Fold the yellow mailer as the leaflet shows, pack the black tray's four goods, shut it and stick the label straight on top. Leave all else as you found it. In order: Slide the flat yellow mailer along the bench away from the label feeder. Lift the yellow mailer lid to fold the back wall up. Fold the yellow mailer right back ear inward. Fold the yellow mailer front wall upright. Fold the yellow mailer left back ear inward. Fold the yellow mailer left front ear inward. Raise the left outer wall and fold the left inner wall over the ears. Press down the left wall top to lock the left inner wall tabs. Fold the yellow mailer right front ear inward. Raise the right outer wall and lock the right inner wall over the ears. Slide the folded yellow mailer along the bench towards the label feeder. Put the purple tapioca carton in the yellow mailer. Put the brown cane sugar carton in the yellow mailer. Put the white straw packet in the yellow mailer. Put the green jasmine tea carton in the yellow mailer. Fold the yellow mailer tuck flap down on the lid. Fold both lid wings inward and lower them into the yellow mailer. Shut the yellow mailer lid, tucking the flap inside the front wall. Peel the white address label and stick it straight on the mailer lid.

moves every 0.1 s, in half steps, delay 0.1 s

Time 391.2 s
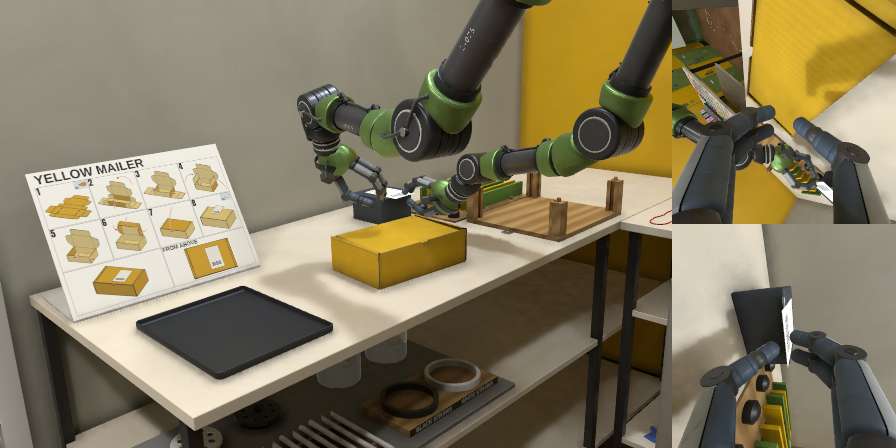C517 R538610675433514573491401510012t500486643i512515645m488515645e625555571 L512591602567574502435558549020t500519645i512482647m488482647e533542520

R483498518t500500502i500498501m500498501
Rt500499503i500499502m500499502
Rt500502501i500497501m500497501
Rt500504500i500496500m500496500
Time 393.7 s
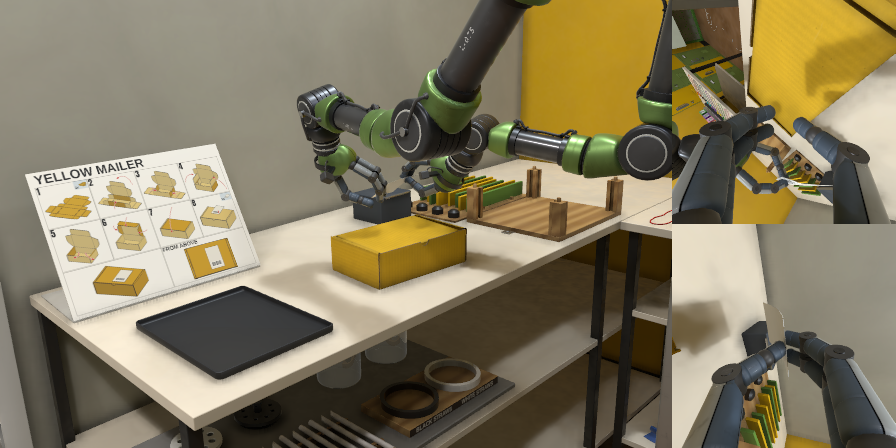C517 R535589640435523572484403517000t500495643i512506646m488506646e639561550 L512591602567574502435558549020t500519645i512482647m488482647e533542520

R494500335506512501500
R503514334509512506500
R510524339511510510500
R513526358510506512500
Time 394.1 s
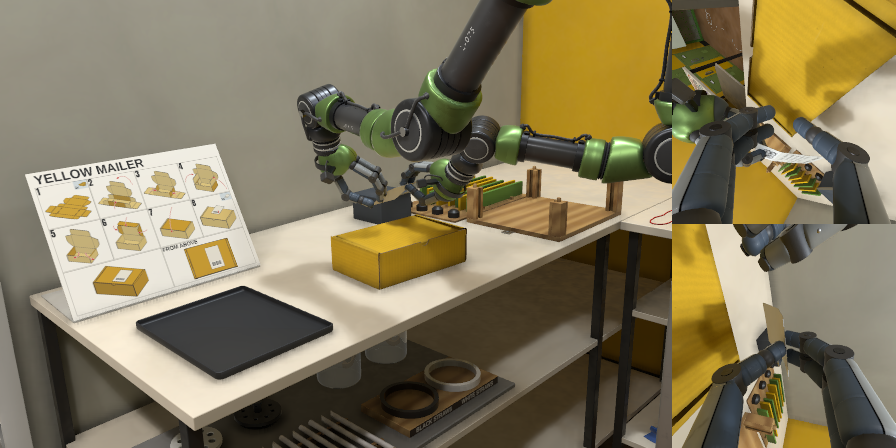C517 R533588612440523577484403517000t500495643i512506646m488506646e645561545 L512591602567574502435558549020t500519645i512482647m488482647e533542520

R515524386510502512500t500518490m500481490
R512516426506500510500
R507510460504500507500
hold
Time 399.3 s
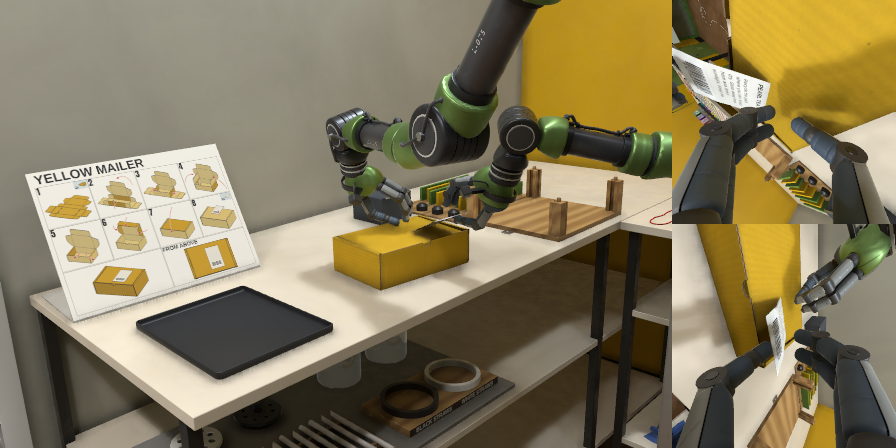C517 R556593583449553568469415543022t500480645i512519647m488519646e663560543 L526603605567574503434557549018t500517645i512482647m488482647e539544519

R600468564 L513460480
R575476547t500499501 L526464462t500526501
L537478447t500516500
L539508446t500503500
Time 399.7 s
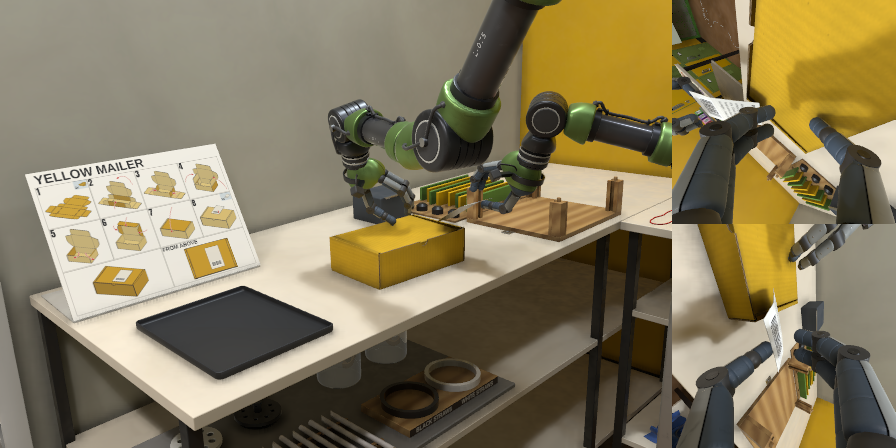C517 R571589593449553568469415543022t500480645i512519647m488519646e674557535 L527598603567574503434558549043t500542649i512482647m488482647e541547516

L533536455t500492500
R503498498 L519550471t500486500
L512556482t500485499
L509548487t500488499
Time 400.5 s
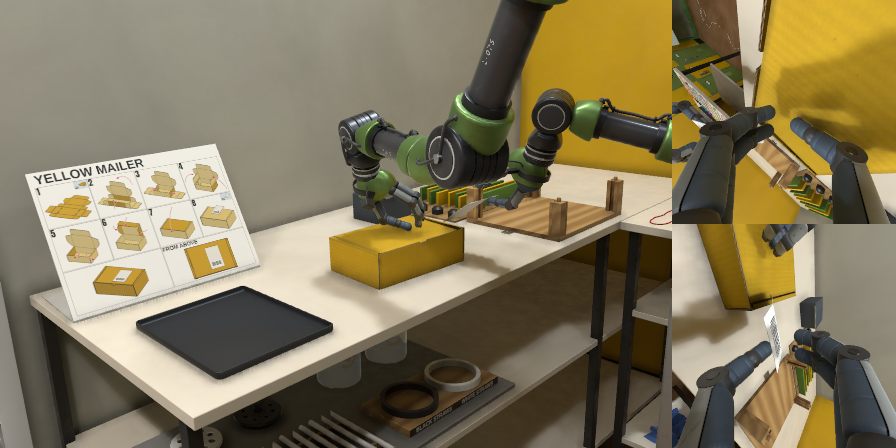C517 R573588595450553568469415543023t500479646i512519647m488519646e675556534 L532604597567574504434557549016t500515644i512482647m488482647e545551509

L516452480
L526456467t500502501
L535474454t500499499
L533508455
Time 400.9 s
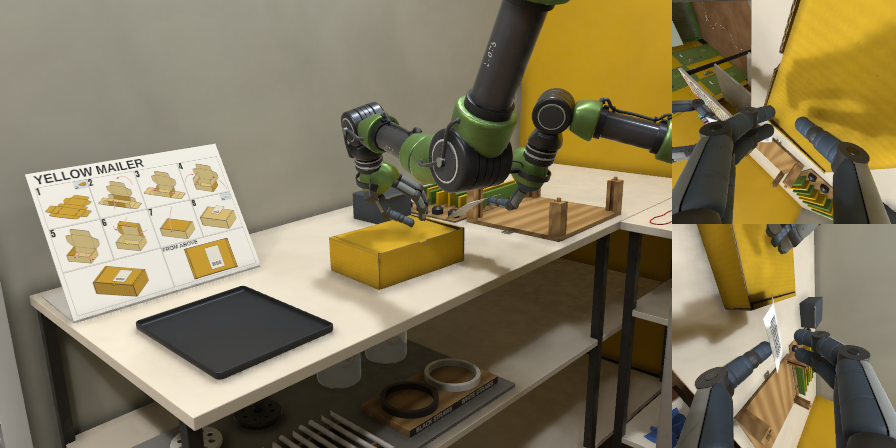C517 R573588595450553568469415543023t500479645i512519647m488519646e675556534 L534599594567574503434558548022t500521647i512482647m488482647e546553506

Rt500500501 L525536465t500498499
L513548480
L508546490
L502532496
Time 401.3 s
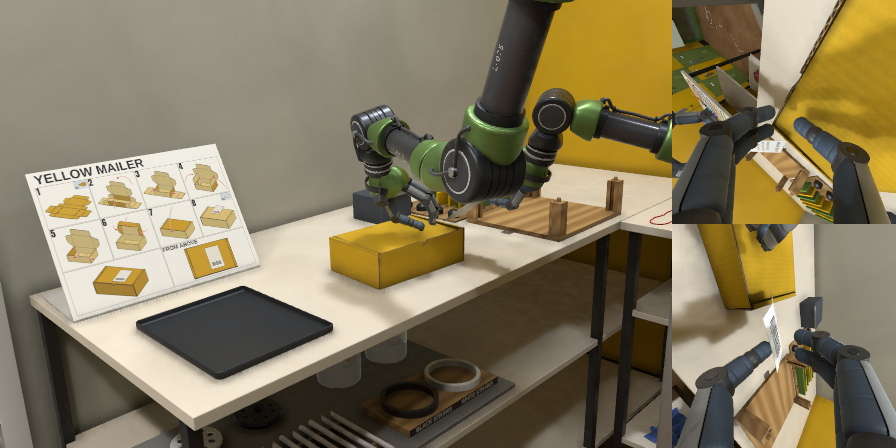C517 R573588595450553568469415543023t500479646i512519647m488519646e675556534 L538602588567574502434558548020t500519646i512482647m488482647e549555501

L502516496t500501500
L504492495t500504501
L503466493t500506502
L497430488t500507502
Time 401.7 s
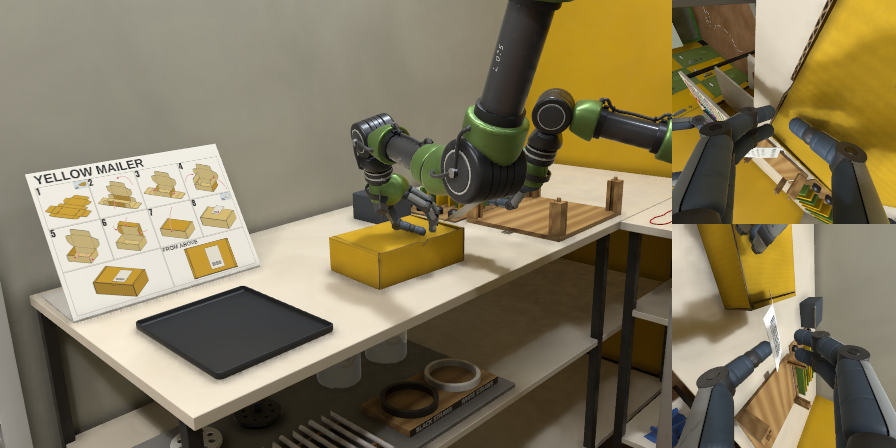C517 R573588595450553568469415543023t500479646i512519647m488519646e675556534 L538605588567574503434558549015t500515644i512482647m488482647e550556500

L483404480t500503501
L459404458t500500501
Rt500496499i500504499m500505500 L436418434t500503500i500495500m500495500
Rt500486499i500512500m500513500 L420432416t500512500i500487500m500487500
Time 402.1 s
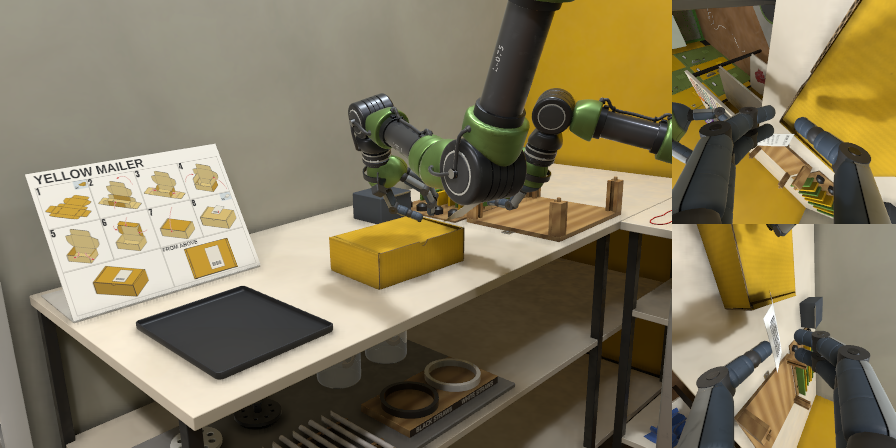C517 R573588595450553568469415543023t500479646i512519647m488519646e675556534 L536593586567574503434558548021t500521646i512482647m488482647e549556500

Rt500477499i500518500m500518500 L412440407t500519499i500481500m500481500
Rt500478498 L411442405500502500500
Rt500483498m500509500 L413448409
L438462433t500503500
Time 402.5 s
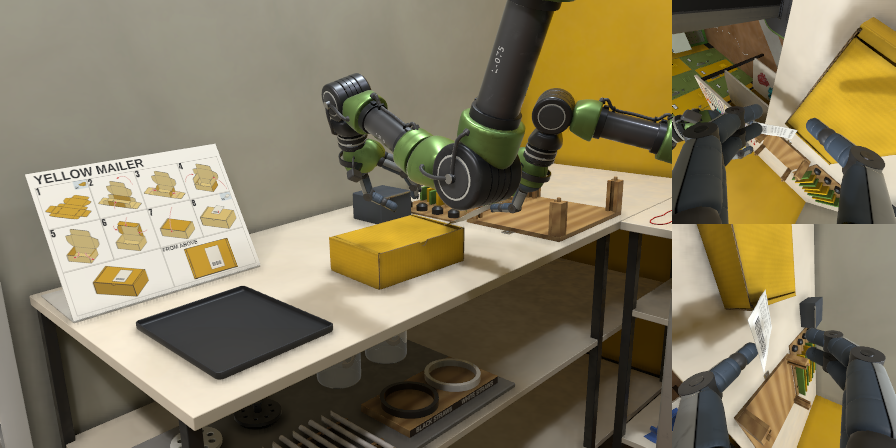C517 R573588595450553568469415543058t500459645i512534647m488534646e675556534 L523583573567574503434558548053t500536646i512466647m488466647e546556496

Rt500496500 L464476459i500498500
Rt500500501 L486490483
Rt500503501
Rt500505501
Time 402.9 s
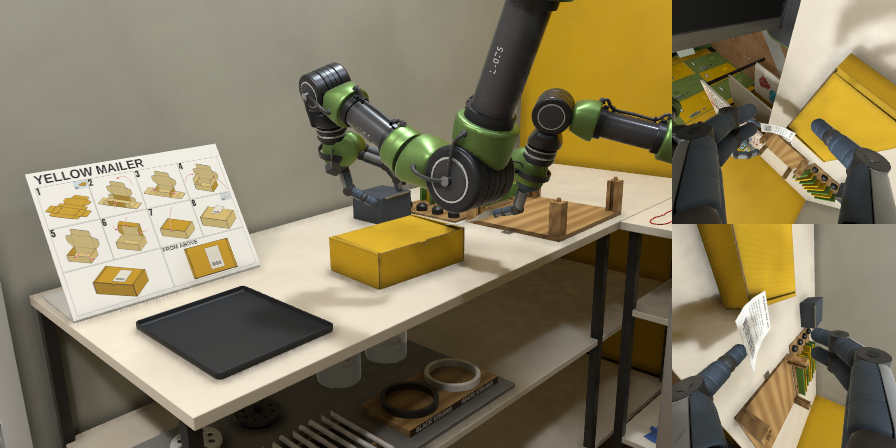C517 R573588595450553568469415543070t500450644i512537647m488538646e675556534 L515578565567574503435558549060t500539645i512462647m488463647e543556494

Rt500506501
Rt500506501
Rt500506501
Rt500505501
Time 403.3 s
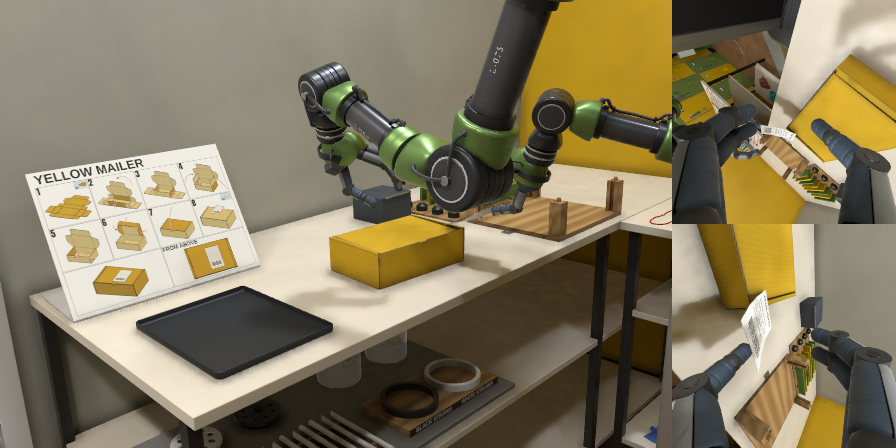C517 R573588595450553568469415543065t500456645i512537647m488538646e675556534 L515578565567574502435558549060t500539645i512462647m488462647e543556494

hold
Rt500502500
hold
hold
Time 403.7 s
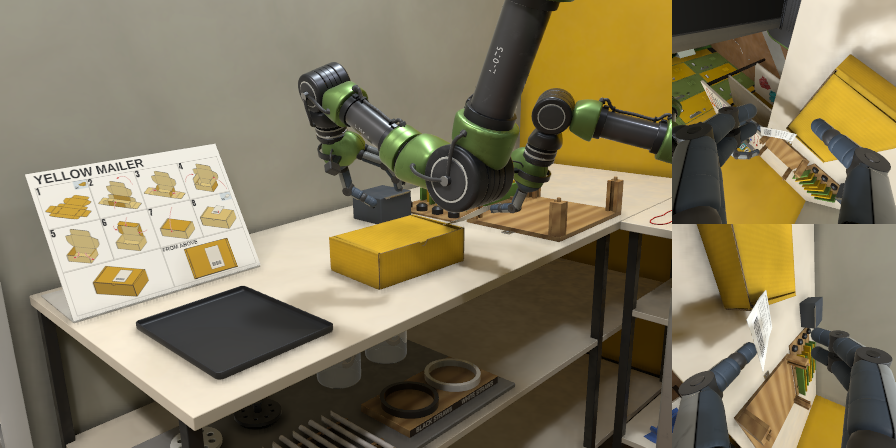C517 R573588595450553568469415543059t500461646i512537647m488538646e675556534 L515578565567574502435558549060t500539645i512462647m488462647e543556494

hold
hold
Rt500499500
hold
Rt500501500i500497500m500498500
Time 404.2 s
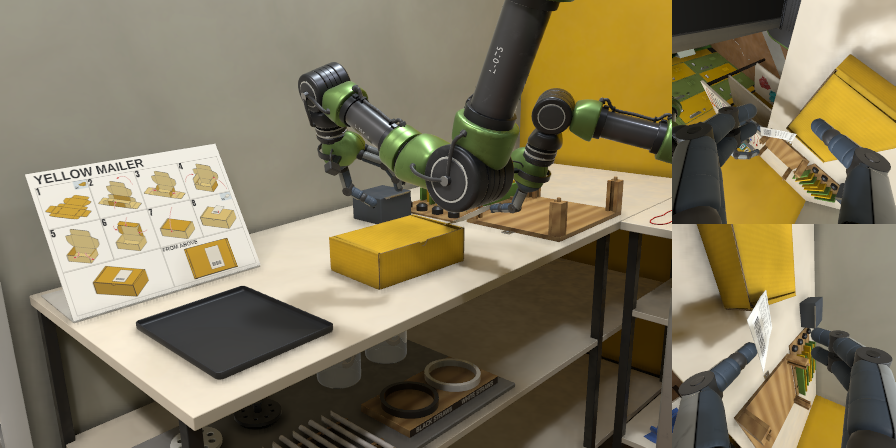C517 R573588595450553568469415543059t500462646i512537647m488538646e675556534 L515578565567574502435558549060t500539645i512462647m488462647e543556494

R502502496t500501500i500495500m500495500
R504508495i500493500m500493500
R507512493t500501500i500499500m500499500
R506516491t500505499i500499499m500499499
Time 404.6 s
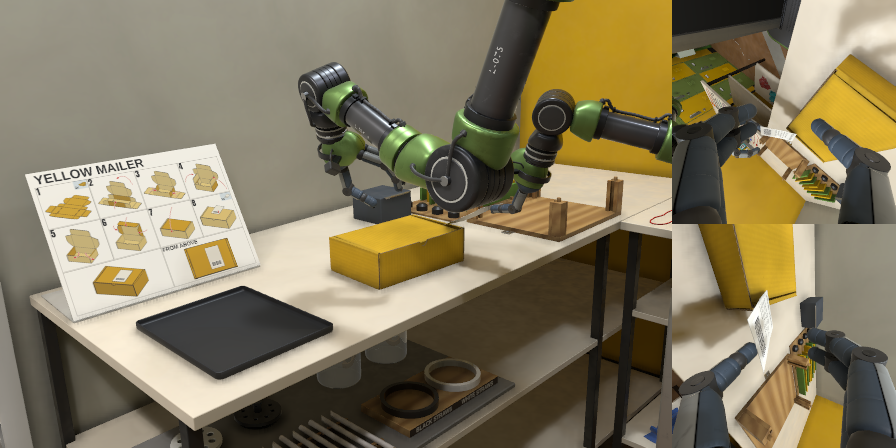C517 R573589594450553568469415543054t500462646i512533647m488533647e676556534 L515578565567574502435558549060t500539645i512462647m488462647e543556494

R506516491t500509498i500497499m500498499
R506516491t500509498i500495499m500496499
R506516491m500496500
R508516490i500498500
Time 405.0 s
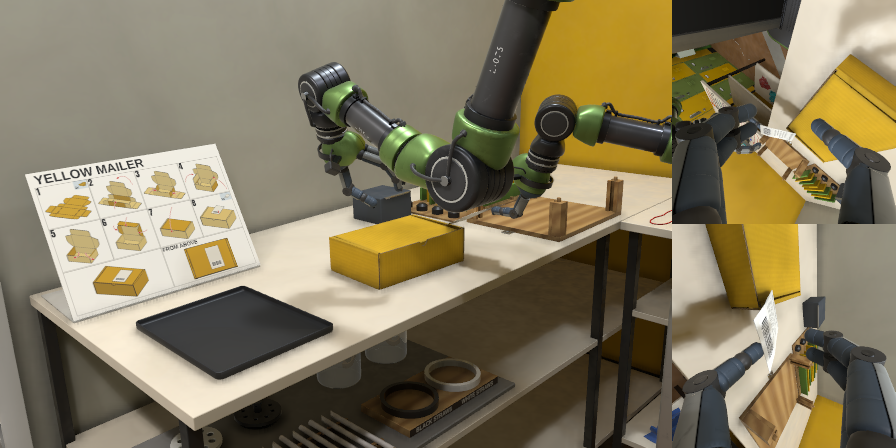C517 R574591593450553568469415543043t500471644i512530646m488531646e677555534 L515578565567574502435558549060t500539645i512462647m488462647e543556494

R508516490t500501500i500499500
R508516490t500502500i500499500m500498500
Rt500505499i500494499m500494499
Rt500508499i500492499m500493499
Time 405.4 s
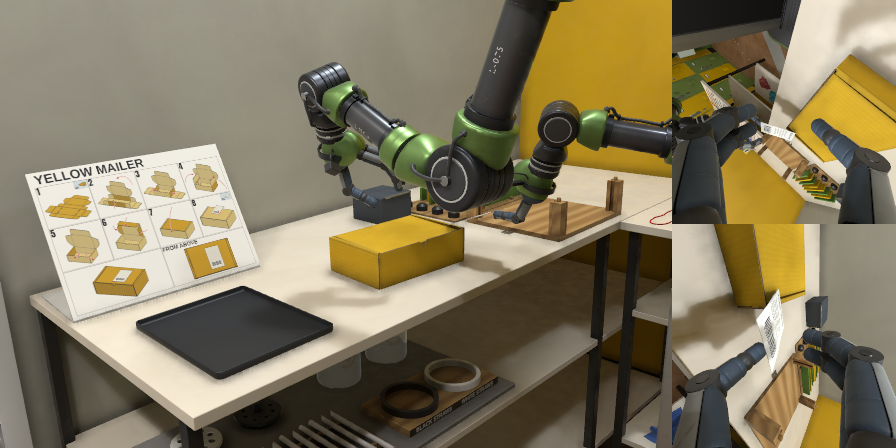C517 R575594592450553568469415543038t500473644i512528646m488529646e679555534 L515578565567574502435558549060t500539645i512462647m488462647e543556494

R501502497t500507499i500492499m500493499
Rt500506499i500494499m500494499
Rt500505500i500495500m500494500
Rt500505500i500495500m500495500
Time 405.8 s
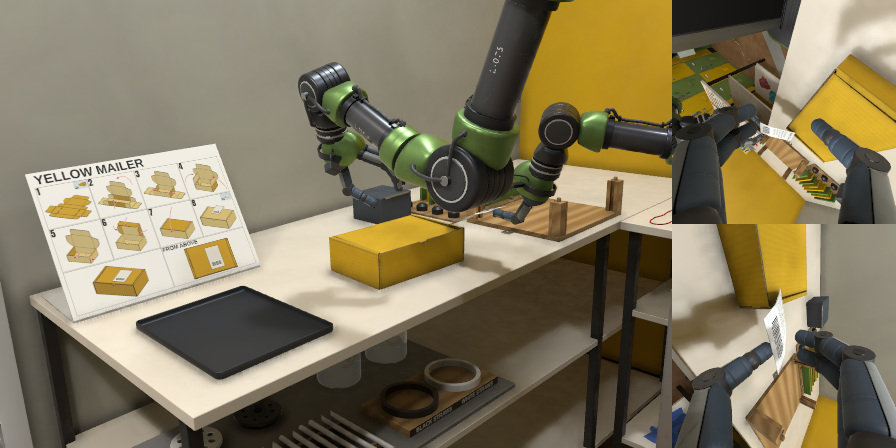C517 R575594592450553568469415543024t500480643i512520645m488522645e679554534 L515578565567574502435558549060t500539645i512462647m488462647e543556494

Rt500504500i500496500m500496500
Rt500505499i500495499m500495499
Rt500504499i500495499m500495499
Rt500504499
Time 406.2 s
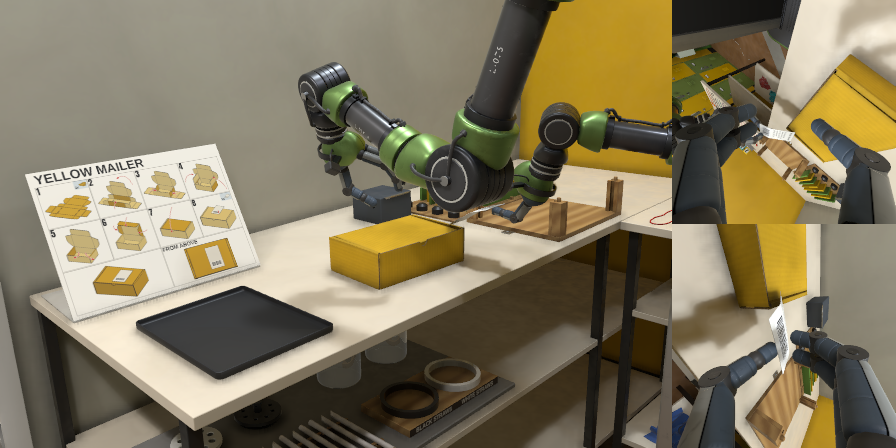C517 R575594592450553568469415543011t500486642i512515644m488515644e679554534 L515578565567574502435558549060t500539645i512462647m488462647e543556494

Rt500503500i500497500m500497500
Rt500503500i500497500m500497500
hold
Rt500503500i500497500m500497500
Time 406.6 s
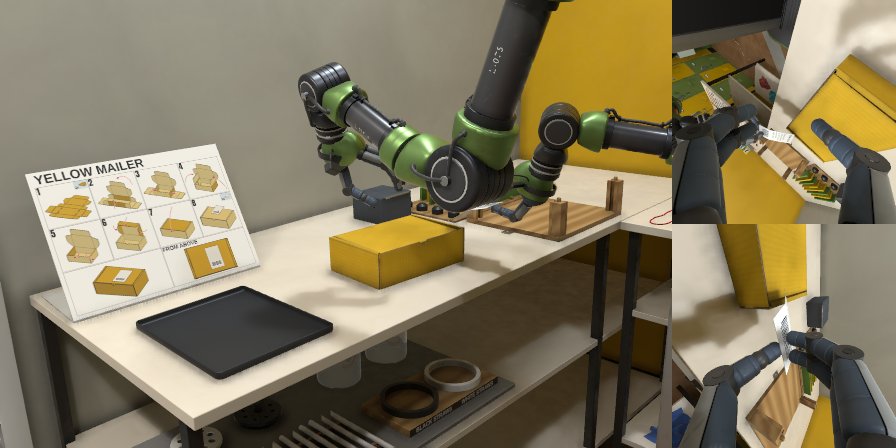C517 R575594592450553568469415543004t500490642i512511644m488511644e679554534 L515578565567574502435558549060t500539645i512462647m488462647e543556494

Rt500503500i500497500m500497500
hold
Rt500503500i500497500m500497500 Lt500498500i500502500m500502500
R489490498500502500500i500497499 L490506521509500496500t500495500i500505500m500505500
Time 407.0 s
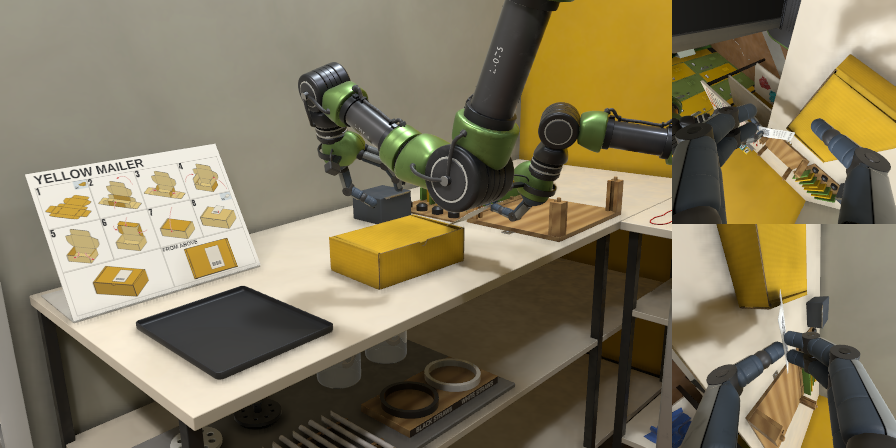C517 R575594592450553568469415543000t500493642i512508644m488509644e679554534 L515578565567574502435558549060t500539645i512462647m488462647e543556494

R472480497500506500500t500503499i500496499m500497499 L477518553521500489500
R445476495502510499500t500504499i500496499m500496499 L463528583532500484500t500495500i500505500m500505500
R421482496502514499500 L455536600537502481500t500495500i500505500m500505500
R404488495502516499500 L457538606540500481500t500495500i500505500m500505500
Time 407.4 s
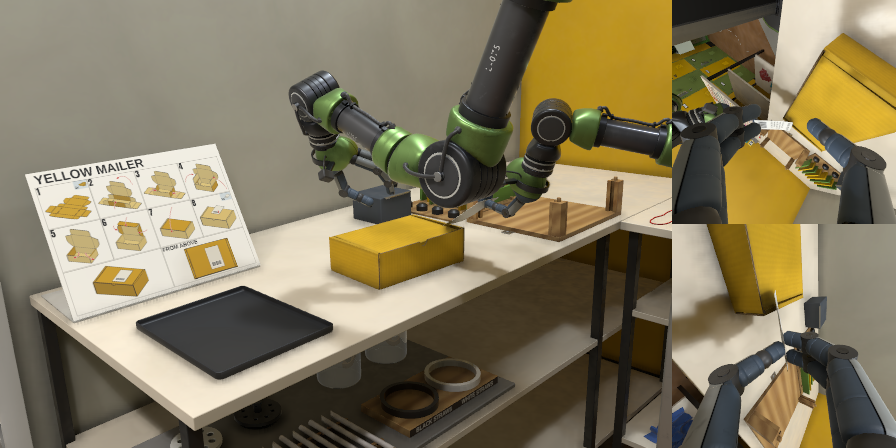C517 R570592592452553570470415543000t500493642i512507645m488508645e676556536 L512581573571570509438556555049t500534646i512467647m488467647e540555496

R396492493502516499500i500496499m500495499 L460542609539500482500t500495500i500505500m500505500
R393496493501516497500t500504498 L479544608529498486500t500495500i500505500m500505500
R395498492502516499500t500505498i500495498 L503548608519498493500t500495500i500505500m500505500
R395502492502512499500 L521548599t500495500i500505500m500505500
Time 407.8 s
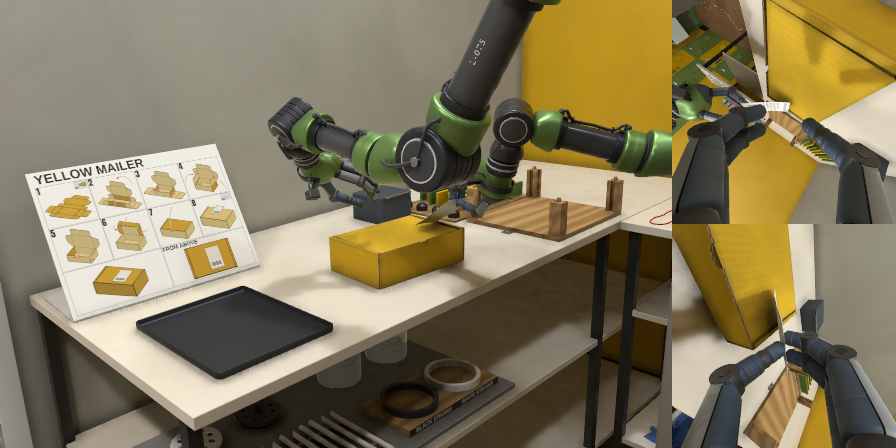C517 R555591591459553574473415545000t500493643i512507645m488507645e659560542 L506587590578560520444551565038t500528646i512473647m488473647e533550503

R397506492 L527544587t500495500i500505500m500505500
R407506493 L524532563t500495500i500505500m500505500
R422506493m500495498 Lt500495500i500505500m500505500
R446504494 L509508513t500495500i500505500m500505500
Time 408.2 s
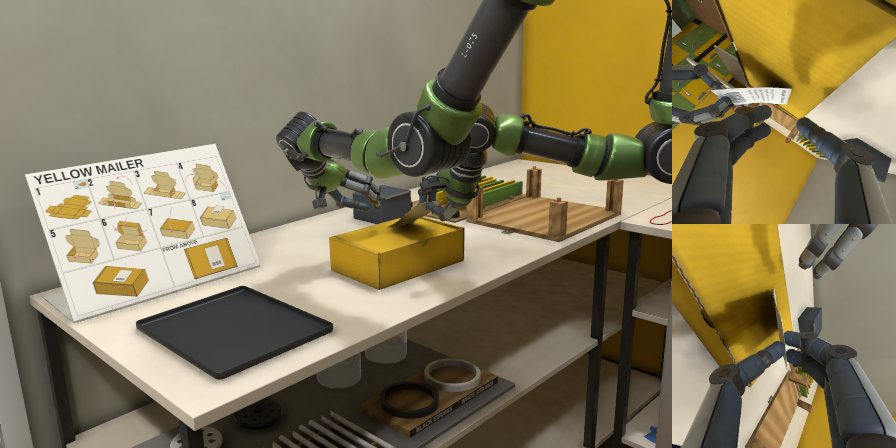C517 R541592590462552577474415546000t500493643i512507645m488507645e642561545 L509593602578559522444550566028t500523646i512478647m488478647e531546511

R471502495 Lt500495500i500505500m500505500
Lt500495500i500505500m500505500
Lt500495500i500505500m500505500
Lt500495500i500505500m500505500
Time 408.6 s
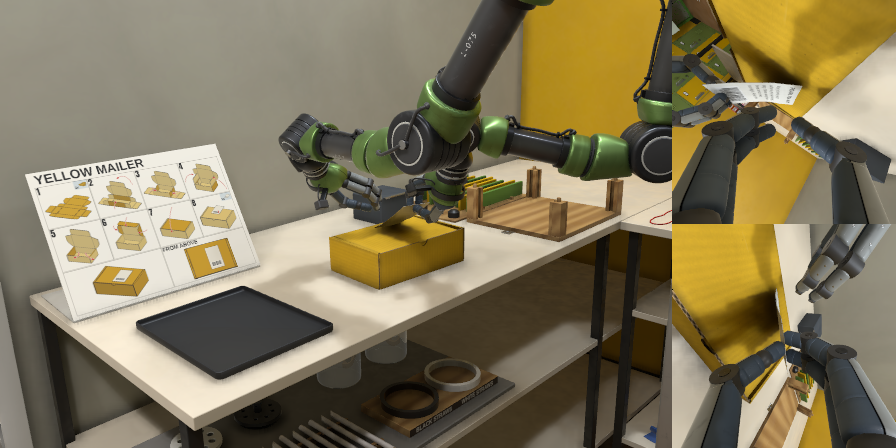C517 R534593590462552576474415546000t500493643i512507645m488507645e636561546 L510595604578559523443549566015t500516646i512484647m488485647e531545512

Lt500495500i500506500m500505500
Lt500495500i500506500m500505500
Lt500495500i500506500m500506500
Lt500495500i500506500m500506500
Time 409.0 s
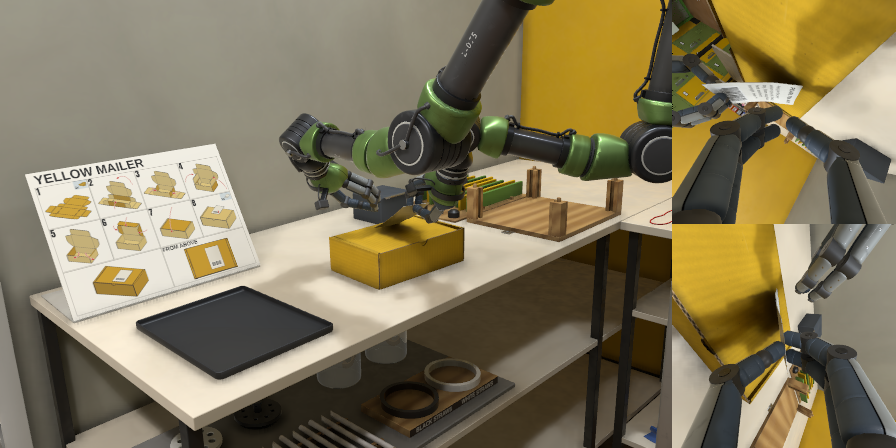C517 R534593590462552576474415546000t500493643i512507645m488507645e635561546 L510595604578559523443549566003t500510646i512491647m488490647e531545512

R502506499502500496500 Lt500498499i500502499m500502499
R503516501506500491500i500495499 L502496496t500491496i500507497m500507497
R503524498509500492500 L512502500t500483492i500513494m500513494
R505528497 L524512504t500477486i500519490m500518490
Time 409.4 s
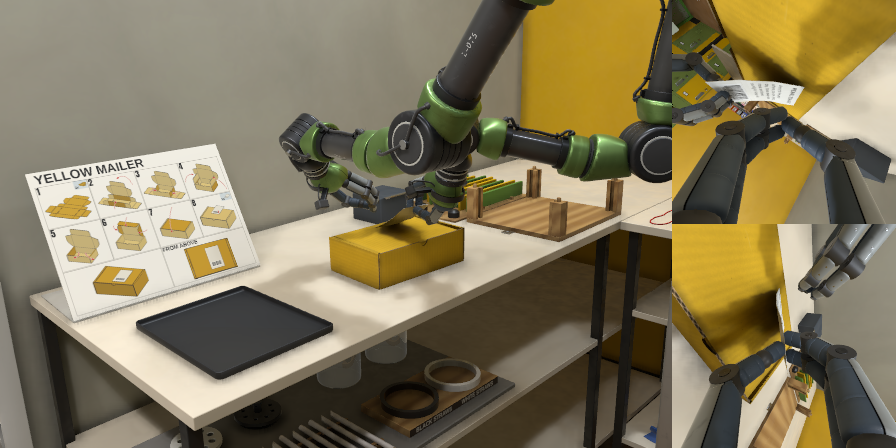C517 R534594590463552577472415544000t500493643i512507645m488507645e635561546 L510595604578559523443549566000t500505644i512496646m488496646e531545512

R506530494t500506498i500495498 L537520509t500483490i500515493m500514493
R506530494 L544526512t500490495i500509496m500509496
R506530494503500501500m500495498 L537520509t500498499i500503499m500503499
R507530493 L525514505t500503501i500499500m500498501
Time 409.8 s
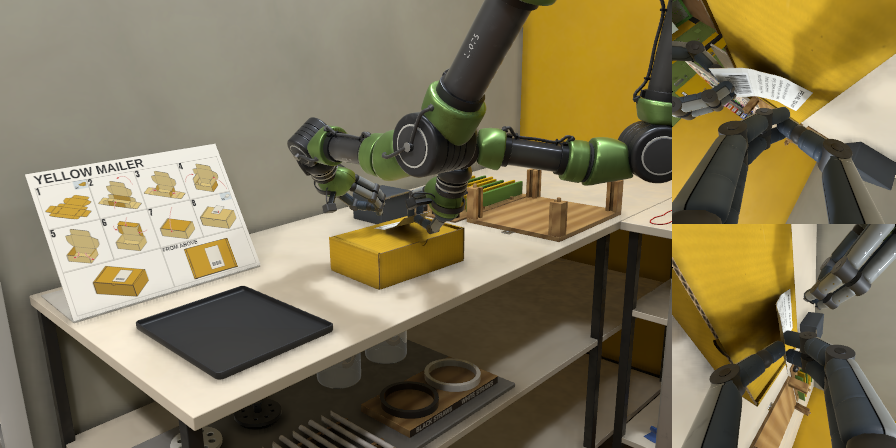C517 R534599589464551578471414542000t500493643i512507646m488507645e635561546 L515598605578559523443549566000t500502643i512497645m488497645e533546512

R506524494t500507497i500494498m500494498 Li500499500
Lt500501500
hold
hold
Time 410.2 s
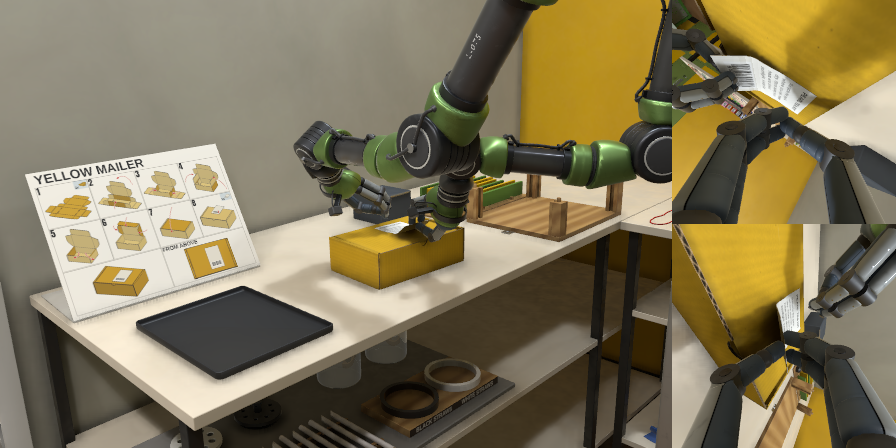C517 R535602589464550579471414541000t500494643i512507646m488507646e636561546 L517599606578559523443549566000t500504644i512496646m488496646e534547512

hold
R504500500500496500500
R506498501500492500500 L503500501
L515508505
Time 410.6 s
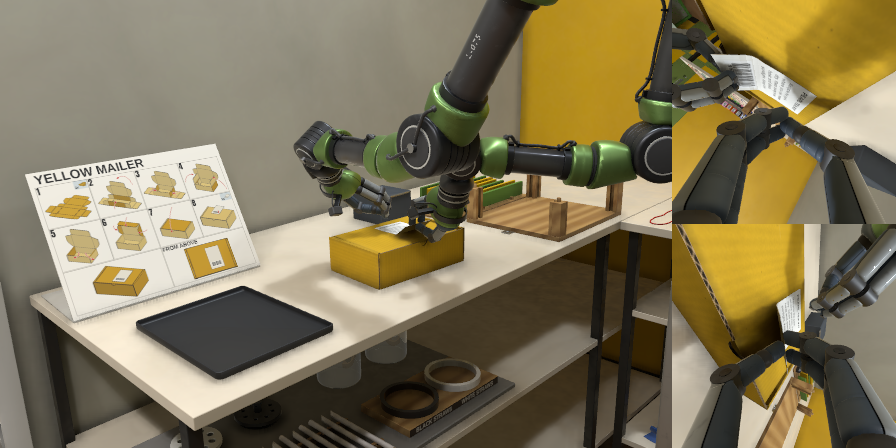C517 R535603589463550579471414541000t500494643i512507646m488507646e636561546 L517599606578559523443549566000t500504644i512496646m488496646e534547512

L527518509
L530528509m500501500
L526536507
L516536502
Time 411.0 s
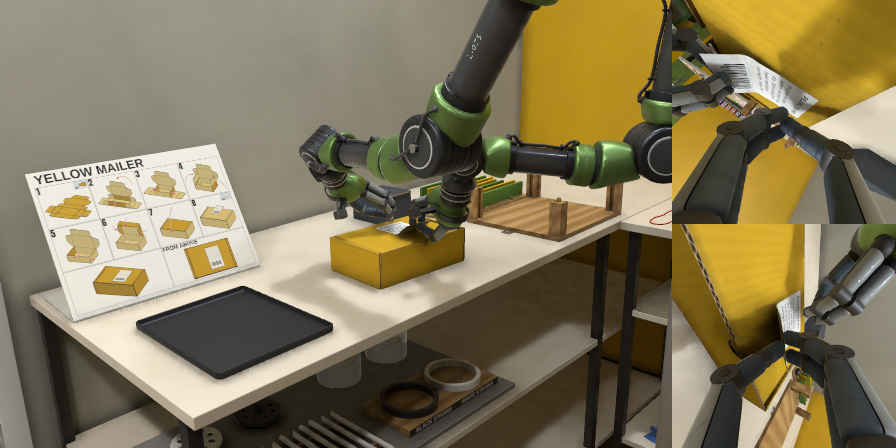C517 R535603589461550578470414540000t500494643i512507646m488507646e638561546 L520602607578559522443549566000t500504644i512496646m488496646e535547512

L507532500
L504522500
L505518497500500500500i500502500
R500500500
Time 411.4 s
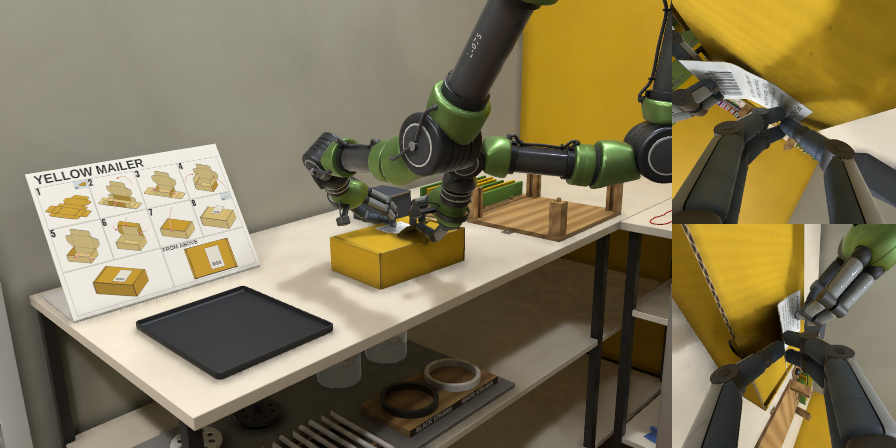C517 R535602589461550578470414540000t500494643i512507646m488507646e638561546 L521605608578559523443549566000t500504644i512493646m488496646e535546513

hold
hold
Lt500499500i500505499
hold
